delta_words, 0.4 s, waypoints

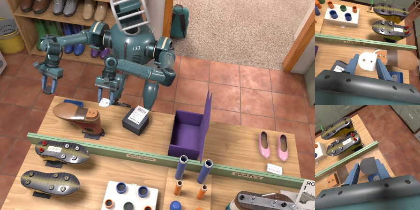R -486 1122 885, -22 84 -49, -91 1 42, 46. L -204 1156 843, -15 83 -54, -96 0 27, 49. Base. Camera 1456, 4 81 58, 100 -5 0

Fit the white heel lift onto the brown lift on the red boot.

R right 0 close 9 L left 59 down 34 away 15 tipaway 1 ccw 6 close 10 B500500500
